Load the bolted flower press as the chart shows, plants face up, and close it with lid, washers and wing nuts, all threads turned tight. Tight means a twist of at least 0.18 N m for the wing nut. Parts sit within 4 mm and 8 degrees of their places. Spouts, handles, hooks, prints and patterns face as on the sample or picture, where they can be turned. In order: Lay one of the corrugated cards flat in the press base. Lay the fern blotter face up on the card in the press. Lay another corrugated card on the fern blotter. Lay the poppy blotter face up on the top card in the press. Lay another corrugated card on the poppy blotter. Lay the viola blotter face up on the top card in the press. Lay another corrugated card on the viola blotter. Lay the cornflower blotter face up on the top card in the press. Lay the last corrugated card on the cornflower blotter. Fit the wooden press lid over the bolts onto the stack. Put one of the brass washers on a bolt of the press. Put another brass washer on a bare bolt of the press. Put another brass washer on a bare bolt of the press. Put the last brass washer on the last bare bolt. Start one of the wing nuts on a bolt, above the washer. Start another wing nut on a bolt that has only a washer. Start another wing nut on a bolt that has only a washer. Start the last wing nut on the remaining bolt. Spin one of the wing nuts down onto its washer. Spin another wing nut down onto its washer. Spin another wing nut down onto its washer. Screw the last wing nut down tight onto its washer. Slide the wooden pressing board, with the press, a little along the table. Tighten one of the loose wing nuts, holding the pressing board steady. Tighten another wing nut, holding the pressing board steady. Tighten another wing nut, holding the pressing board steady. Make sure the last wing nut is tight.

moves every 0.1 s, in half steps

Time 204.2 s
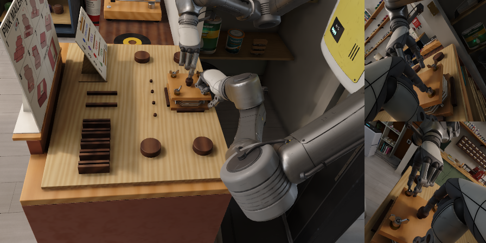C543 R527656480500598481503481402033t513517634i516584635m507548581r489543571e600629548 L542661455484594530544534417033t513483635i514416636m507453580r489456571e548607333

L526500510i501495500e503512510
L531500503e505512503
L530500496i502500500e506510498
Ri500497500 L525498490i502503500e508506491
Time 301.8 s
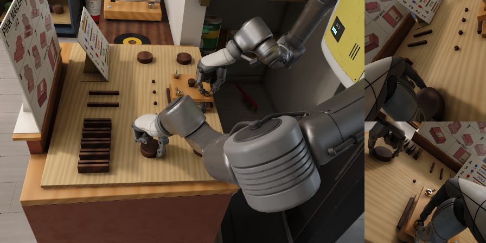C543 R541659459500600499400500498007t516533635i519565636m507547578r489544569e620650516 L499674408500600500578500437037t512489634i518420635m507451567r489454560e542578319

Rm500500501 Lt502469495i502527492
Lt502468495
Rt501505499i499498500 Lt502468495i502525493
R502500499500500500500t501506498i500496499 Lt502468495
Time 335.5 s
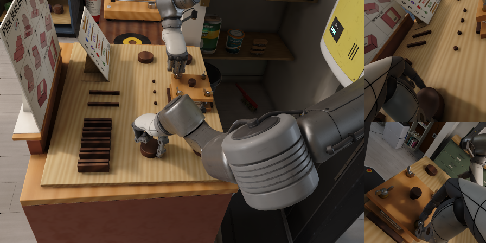C543 R516660479500600501524501403005t516533635i519561634m507547572r489544564e571592560 L499674408501600500576499435037t512489634i517420635m507451567r489454560e541577319

Rt502517495m500500497r500501497 Lt500470495i503526493
Rt502517495m500501497r500501498 Lt500470495i503525493
R503498500500504500500t502517495i500492497 Lt500470495
R503498500500488500500t502514496i500494498m500500501r500500501 Lt499470495i502526493
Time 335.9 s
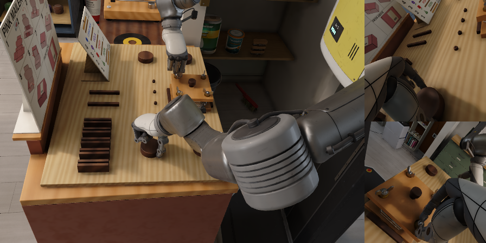C543 R516660479500600500524501403005t516533635i520561634m507548568r489545561e571592560 L499674408501600500577499436037t512489634i518420635m507451567r489454560e541578319

R503498503500466500500t501507498i499500500m500499506r500499505 Lt500470495
R503498503500454500500t500500499i498506501m500499510r500497507 Lt499471495i501525493
R503498500500448500500t499497500i498507501m500500509r500498507 Lt500470495i502525493
R503498497500462500500t499496501i498506501r500500506 Lt499470495
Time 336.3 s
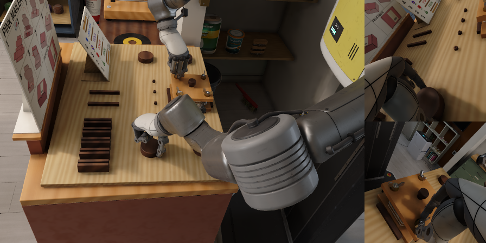C543 R516660480499600500554500416006t516534634i518567635m507546578r489543568e565592555 L499674408501600500577499436037t512489634i518420635m507451567r489454560e541578319

Lt499470495i502526493
Rt500499500i499500500 Lt499470495
Lt499471495
R502496499500500500500 Lt499473496i502522494
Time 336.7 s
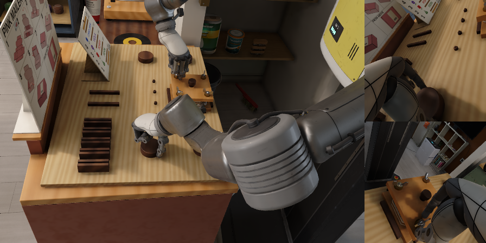C543 R517660480500600500559500420010t515532634i517569636m507547580r489544572e563593554 L499674408501600500577499436037t512489634i518420635m507451567r489454560e541578319

R502486499500502500500t500497500i500503500 Lt500488499i501510498
R503470500500504500500t499494500i500507500 Lt500501500i500500501
R504452499500510500500t499491500i500510500 Li500499500
R506436495500518500500t498489500i499511500
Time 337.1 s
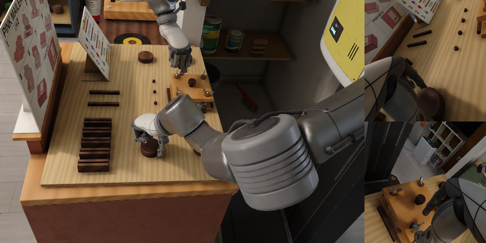C543 R517652480500600500555500416022t514525634i517578636m507547580r489544572e564590555 L499674408501600500577499436040t512491634i518418635m507451567r489454560e541578319

R511438494500534500500t498489500i499511500 L503486500500500500500t500501500i500500499
R515452496500550500500t498489500i500510500 L503466500500502500500t500501500i500499500
R516460497500560500500t498489500i500510500 L512446495t499505500i499493501m500501502r500501502
R517462499498562501500i500507500e546470537 L524432488500498500500t499507500i499486501m500501506r500501506
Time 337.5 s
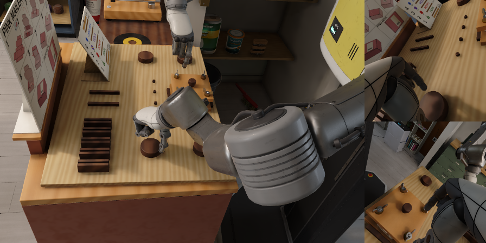C543 R519642479500600501520501402042t512511634i516591636m507547580r489544572e571583563 L500666408501600500576499435046t511494634i517413636m507452569r489454561e541572318

R517464499498560501500 L541426477500494500500t499507499i499486500m500501506r500501506
R516466497500560500500 L556424467500490500500t499503500m500500507r500501506e520442458
R516468497499558498500 L559426461500490500500m500500506r500501505
R514470498497554500500 L557430463500490500500t500498500m500500505r500501504
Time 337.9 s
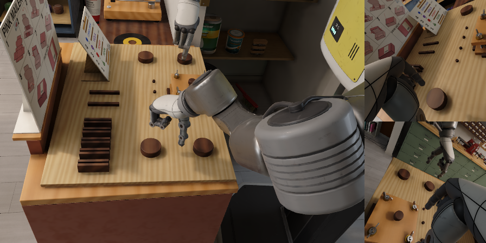C543 R522635479500600500476501403046t512508634i516593636m507547580r489544572e581577570 L512650401500600500581500441056t510499634i517402635m507453578r489456569e546561309

R512476498498542501500 L547446472499492498500m500500503r500501503
R509484498500530500500 L532462482499496498500
R504492499500516500500 L516480492m500500501
L507492496
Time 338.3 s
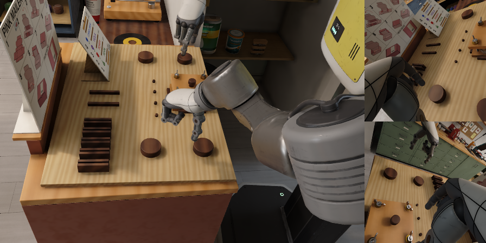C543 R523632479500600500458500409046t512508634i516593636m507547580r489544572e585577572 L518643398500600500582500443054t511497634i517402635m507453580r489457571e550555303

hold
hold
hold
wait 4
L503498497
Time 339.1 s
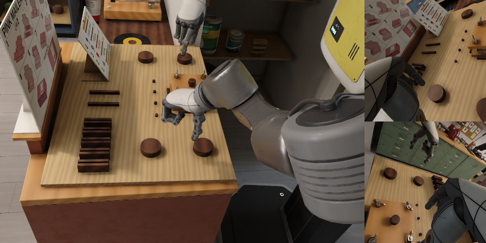C543 R523632479500600500458500409046t512508634i516593636m507547580r489544572e586577572 L518643398501600500582499443054t511497634i517402635m507453580r489457571e550555303

hold
hold
L502500499
hold
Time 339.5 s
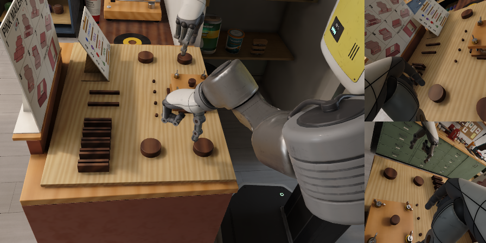C543 R523632479500600500458500409046t512508634i516593636m507547580r489544572e585577572 L518643398501600500582499443054t511497634i517402635m507453580r489457571e550555303

hold
hold
hold
hold
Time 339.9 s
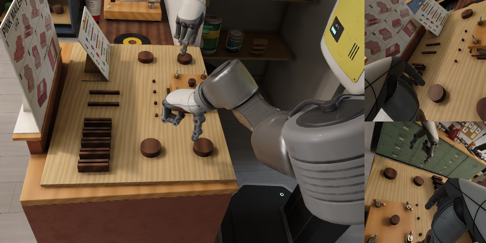C543 R523632479500600500458500409046t512508634i516593636m507547580r489544572e585577572 L518643398501600500582499443054t511497634i517402635m507453580r489457571e550555303

done
